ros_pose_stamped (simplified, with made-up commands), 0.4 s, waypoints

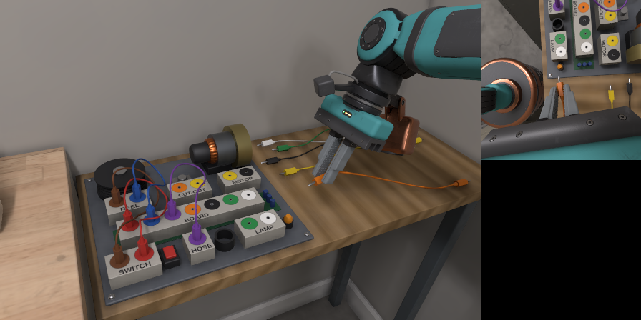R 513 161 93, -15 38 -91, 93 38 0, 13. Camera 52 408 461, 80 -18 -57, -18 -98 5
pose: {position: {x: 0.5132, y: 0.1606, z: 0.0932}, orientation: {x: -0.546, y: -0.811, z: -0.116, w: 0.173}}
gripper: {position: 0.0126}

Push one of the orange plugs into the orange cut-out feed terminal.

pose: {position: {x: 0.5365, y: 0.1869, z: 0.1404}, orientation: {x: -0.284, y: -0.950, z: -0.034, w: 0.123}}
gripper: {position: 0.0000}
